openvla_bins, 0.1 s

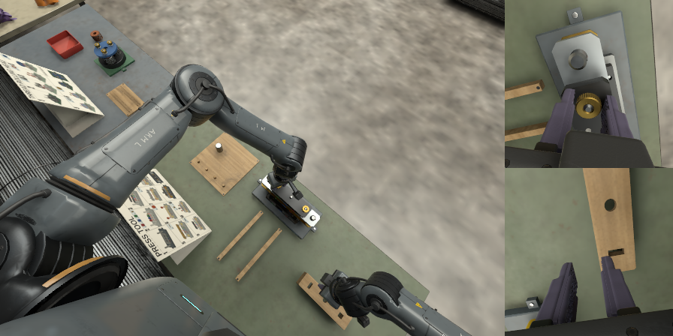R 258 404 709, 0 36 93, -69 68 -26, 29. L 105 68 817, 0 36 93, 93 -33 13, 33. Base. Camera 939, 0 -36 -93

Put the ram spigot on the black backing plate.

128 128 128 128 128 128 80 126 124 121 128 126 124 89 128 128 128
